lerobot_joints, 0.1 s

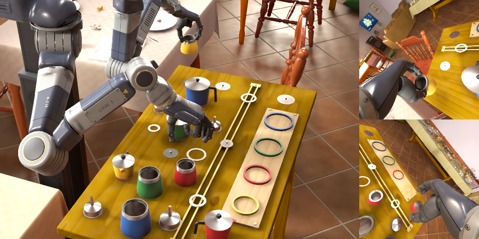R joints 68 56 -72 121 57 -85 13, 431 -201 263, 0 0 -100, 90 44 0, 68, tips 15 8 125, 24 91 126, 6 90 125, -10 40 65, -21 39 58. L joints 57 -6 23 135 21 -96 -23, 194 454 190, 0 1 -100, -67 -75 -1, 41, tips 15 -19 124, 23 -75 125, 6 -75 125, -11 -43 56, -22 -42 50. Torso joints 644. Base. Camera 828 -1295 1159, -29 76 -59, 93 36 0
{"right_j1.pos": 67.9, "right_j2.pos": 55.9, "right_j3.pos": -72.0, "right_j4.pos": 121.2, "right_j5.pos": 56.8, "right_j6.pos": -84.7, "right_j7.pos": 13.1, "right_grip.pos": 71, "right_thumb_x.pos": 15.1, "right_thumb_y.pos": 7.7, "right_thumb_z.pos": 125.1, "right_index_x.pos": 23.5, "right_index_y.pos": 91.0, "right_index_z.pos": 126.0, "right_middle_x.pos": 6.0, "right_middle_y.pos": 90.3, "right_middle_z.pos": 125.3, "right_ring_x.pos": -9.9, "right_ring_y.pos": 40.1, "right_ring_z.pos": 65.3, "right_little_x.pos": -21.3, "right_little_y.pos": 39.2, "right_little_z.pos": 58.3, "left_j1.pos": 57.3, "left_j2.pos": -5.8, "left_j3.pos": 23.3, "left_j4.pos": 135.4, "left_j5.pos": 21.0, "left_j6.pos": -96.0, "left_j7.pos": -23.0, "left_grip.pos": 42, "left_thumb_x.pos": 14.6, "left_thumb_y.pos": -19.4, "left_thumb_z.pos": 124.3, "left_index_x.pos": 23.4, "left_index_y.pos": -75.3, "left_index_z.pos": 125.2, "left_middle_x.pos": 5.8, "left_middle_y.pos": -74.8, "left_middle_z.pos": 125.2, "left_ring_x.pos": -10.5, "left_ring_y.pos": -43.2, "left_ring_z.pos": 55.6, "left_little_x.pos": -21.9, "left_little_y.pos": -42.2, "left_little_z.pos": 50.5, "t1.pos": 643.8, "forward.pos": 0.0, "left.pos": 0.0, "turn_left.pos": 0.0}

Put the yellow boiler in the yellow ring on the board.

{"right_j1.pos": 80.8, "right_j2.pos": 47.5, "right_j3.pos": -85.1, "right_j4.pos": 125.2, "right_j5.pos": 56.0, "right_j6.pos": -79.2, "right_j7.pos": -2.2, "right_grip.pos": 82, "right_thumb_x.pos": 15.1, "right_thumb_y.pos": -0.6, "right_thumb_z.pos": 124.2, "right_index_x.pos": 23.5, "right_index_y.pos": 93.2, "right_index_z.pos": 125.6, "right_middle_x.pos": 6.0, "right_middle_y.pos": 93.8, "right_middle_z.pos": 125.3, "right_ring_x.pos": -9.9, "right_ring_y.pos": 39.8, "right_ring_z.pos": 66.0, "right_little_x.pos": -21.2, "right_little_y.pos": 39.2, "right_little_z.pos": 59.5, "left_j1.pos": 49.3, "left_j2.pos": -12.9, "left_j3.pos": 15.4, "left_j4.pos": 142.0, "left_j5.pos": 15.7, "left_j6.pos": -93.5, "left_j7.pos": -14.9, "left_grip.pos": 27, "left_thumb_x.pos": 16.5, "left_thumb_y.pos": -50.9, "left_thumb_z.pos": 114.3, "left_index_x.pos": 22.0, "left_index_y.pos": -60.9, "left_index_z.pos": 122.1, "left_middle_x.pos": 5.7, "left_middle_y.pos": -59.2, "left_middle_z.pos": 120.2, "left_ring_x.pos": -10.8, "left_ring_y.pos": -43.4, "left_ring_z.pos": 55.5, "left_little_x.pos": -22.0, "left_little_y.pos": -42.4, "left_little_z.pos": 50.1, "t1.pos": 643.4, "forward.pos": 0.0, "left.pos": 0.0, "turn_left.pos": 0.0}
